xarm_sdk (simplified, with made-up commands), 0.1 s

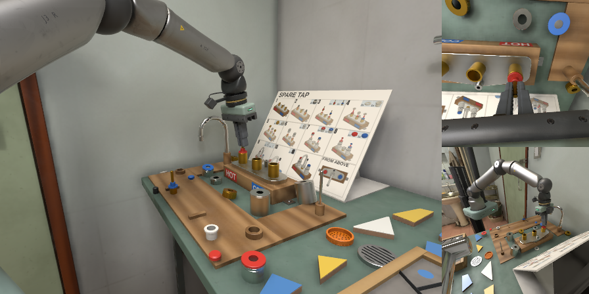R 740 35 119, 16 -6 -99, 34 94 0, 6. Base. Camera 76 -345 285, 80 56 -23, 56 -82 -4
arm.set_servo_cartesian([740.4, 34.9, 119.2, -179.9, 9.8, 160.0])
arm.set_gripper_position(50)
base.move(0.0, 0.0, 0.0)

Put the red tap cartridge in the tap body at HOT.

arm.set_servo_cartesian([740.4, 34.9, 118.2, -179.9, 9.9, 160.0])
arm.set_gripper_position(166)
base.move(-0.1, -0.2, 0.0)
